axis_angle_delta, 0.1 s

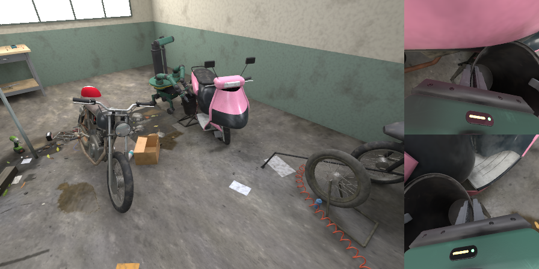R 754 -320 430, 48 34 -81, 47 -88 -10, 12. L 657 -119 432, 57 15 -81, 40 -91 11, 9. Base. Camera 2682 -2492 1786, -50 66 -56, 79 61 1

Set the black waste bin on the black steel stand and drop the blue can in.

right position: 0.6 0.4 -1.2; rotation: -0.52 -0.83 -0.18 0.9; gripper: 0.0
left position: 0.5 0.5 -1.5; rotation: 0.52 0.05 0.85 2.2; gripper: 0.0
base: 0.0 0.0 0.0
